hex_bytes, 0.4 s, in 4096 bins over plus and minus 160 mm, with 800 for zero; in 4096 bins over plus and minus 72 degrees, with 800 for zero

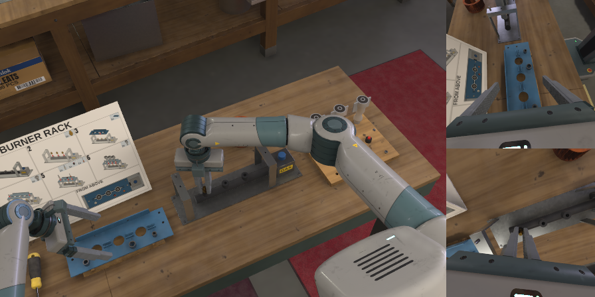R -123 1102 720, 0 100 0, 100 0 -7, 13. L -405 1081 563, 52 83 22, 40 0 -92, 120. Base. Camera 1162, -5 78 62, 100 6 0

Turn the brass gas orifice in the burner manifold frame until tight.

8038018047FF7F5CDDFFF800800800800800800100800800800
